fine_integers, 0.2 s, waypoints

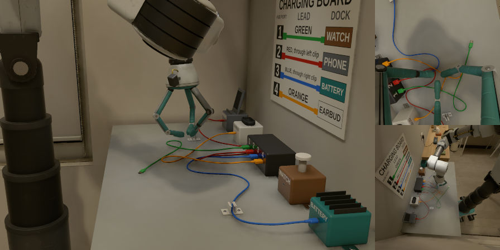R 373 -186 59, 5 -11 -99, -36 92 -12, 17, tips 0 -15 168, 13 8 168, -13 7 167. Base. Camera -8 -1017 362, 40 88 -27, 91 -41 0
37301,-18599,5900,-5819,30511,-1834,1678,0,-1490,16761,1270,752,16767,-1278,729,16748,0,0,0

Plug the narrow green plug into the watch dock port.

32292,-18335,5937,433,31387,-1815,1666,0,-1505,16758,1257,753,16776,-1310,729,16730,3,-9,1
